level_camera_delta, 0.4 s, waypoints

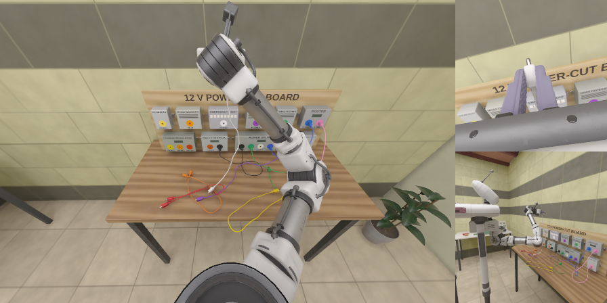R -16 84 527, -1 13 99, 100 2 1, 13. Base. Camera 1436, 0 65 76, 100 0 0

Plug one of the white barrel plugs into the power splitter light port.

R566624533449500499487 B500500500
